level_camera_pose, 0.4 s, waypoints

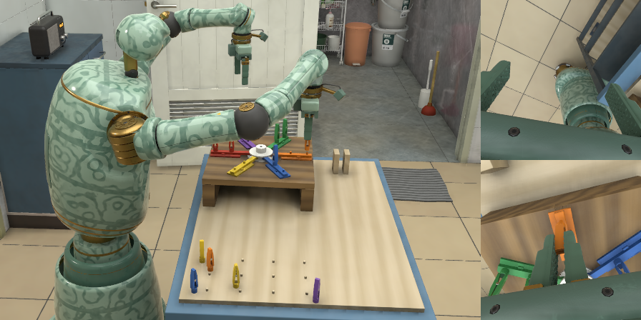R 200 684 1547, 0 100 0, -9 0 -100, 9. L 6 647 1973, -1 100 0, 21 0 -98, 110. Base. Camera 864, 0 44 90, 100 -1 0
R550671637500600500491500400009 L502662743499600500521500402110 B500500500

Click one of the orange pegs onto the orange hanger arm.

R550675637500600500491500400000
